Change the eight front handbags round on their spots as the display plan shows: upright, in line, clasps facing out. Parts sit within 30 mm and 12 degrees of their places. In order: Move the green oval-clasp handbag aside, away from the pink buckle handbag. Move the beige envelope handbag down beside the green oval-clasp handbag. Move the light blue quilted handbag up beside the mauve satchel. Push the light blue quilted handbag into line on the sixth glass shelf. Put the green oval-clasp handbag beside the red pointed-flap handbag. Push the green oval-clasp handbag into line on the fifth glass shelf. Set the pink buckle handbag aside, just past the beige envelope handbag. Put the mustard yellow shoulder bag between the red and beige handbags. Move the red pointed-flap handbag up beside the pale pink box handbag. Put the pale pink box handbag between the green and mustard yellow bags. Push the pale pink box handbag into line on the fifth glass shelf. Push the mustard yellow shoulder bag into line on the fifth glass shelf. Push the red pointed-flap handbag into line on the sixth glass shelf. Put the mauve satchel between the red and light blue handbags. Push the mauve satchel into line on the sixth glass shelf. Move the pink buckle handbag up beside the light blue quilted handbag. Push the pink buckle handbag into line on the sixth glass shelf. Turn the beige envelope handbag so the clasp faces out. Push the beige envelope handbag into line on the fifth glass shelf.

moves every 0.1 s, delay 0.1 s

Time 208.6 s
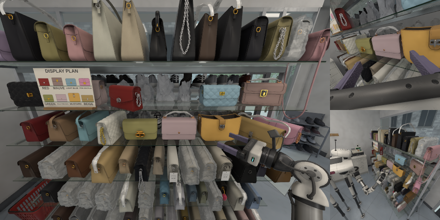C517 R556565363435500576576500565110e570640273 E500517

R446482500
R446483500
R446483500
R446483501
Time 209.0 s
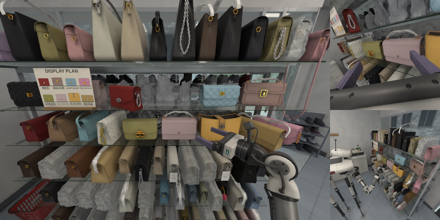C517 R536559363434500576576500566110e569640275 E500517

R446482501
R446482500
R446482500
R446483500
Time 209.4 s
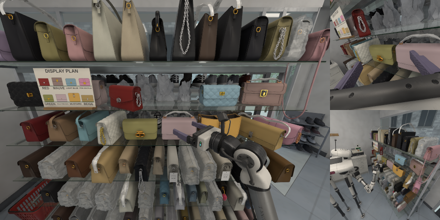C517 R513552363434500575575500566110e570634282 E500517

R446483500
R446483500
R446482500
R446483500
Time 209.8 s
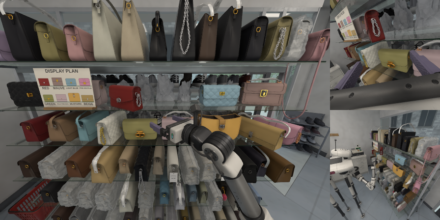C517 R491545363434500575575500566110e570623293 E500517

R446483500
R446483500
R446483500
R446483500
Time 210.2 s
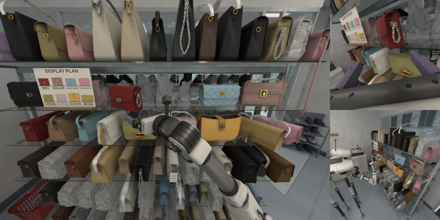C517 R468538362434500575575500566110e564608308 E500517

R446483501
R447483505500500500500
R452485511
R472491524
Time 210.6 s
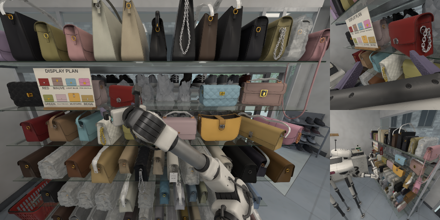C517 R442530363434500575575500566110e547589325 E500517

R494497536
R511500537
R516501531
R516500527
